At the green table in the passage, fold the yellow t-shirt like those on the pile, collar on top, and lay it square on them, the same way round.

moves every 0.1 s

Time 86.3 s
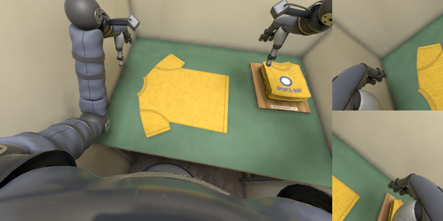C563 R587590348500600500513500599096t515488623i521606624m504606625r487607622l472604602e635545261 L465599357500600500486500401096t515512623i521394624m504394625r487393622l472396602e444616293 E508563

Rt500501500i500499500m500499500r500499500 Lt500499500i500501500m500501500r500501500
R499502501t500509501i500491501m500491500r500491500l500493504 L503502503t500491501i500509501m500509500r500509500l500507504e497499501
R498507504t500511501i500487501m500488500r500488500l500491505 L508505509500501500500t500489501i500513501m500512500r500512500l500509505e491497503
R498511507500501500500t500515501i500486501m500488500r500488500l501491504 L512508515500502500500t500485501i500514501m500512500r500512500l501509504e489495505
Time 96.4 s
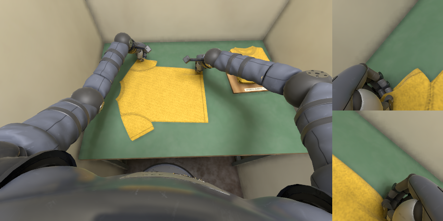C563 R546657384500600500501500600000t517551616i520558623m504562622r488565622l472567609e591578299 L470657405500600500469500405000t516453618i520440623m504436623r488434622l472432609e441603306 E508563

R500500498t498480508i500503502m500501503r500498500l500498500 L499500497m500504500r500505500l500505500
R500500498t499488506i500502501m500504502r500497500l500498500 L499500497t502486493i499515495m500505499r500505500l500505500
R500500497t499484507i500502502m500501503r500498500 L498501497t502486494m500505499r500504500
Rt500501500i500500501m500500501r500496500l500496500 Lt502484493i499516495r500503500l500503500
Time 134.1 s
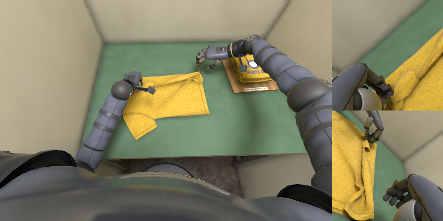C563 R550642379474595519405472513035t515521624i521572625m504572625r487573622l473574610e594581296 L470653357501598520494520402000t511449620i521445626m504442626r488450622l472448609e434630253 E508563

R502501500504489502500
R503501501503490501500
R502501500502492501500
hold
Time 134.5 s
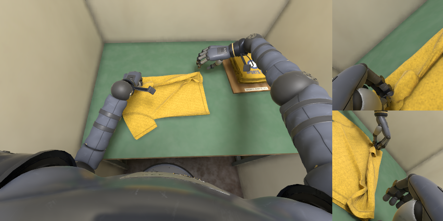C563 R551643379469593519405469497035t515521624i521572625m504572625r487573622l473574610e584580301 L470653357501598520494520402000t511449620i521445626m504442626r488450622l472448609e434630253 E508563

R500500500501499500500
hold
hold
hold
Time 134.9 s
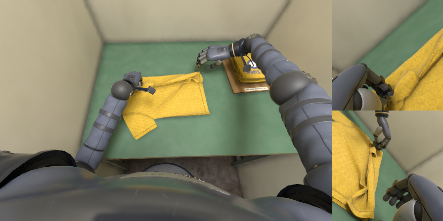C563 R551643380469593520405469496035t515521624i521572625m504572625r487573622l473574610e583580301 L470653357501598520494520402000t511449620i521445626m504442626r488450622l472448609e434630253 E508563

R498504500502501498500t500502500i500499500m500498500r500498500l500498500
R497508499505502497500t500505500m500499500
R497511498508502497500t500502500m500499500e524508486
R497512498509502498500t500505499i500498500m500499500e520508487
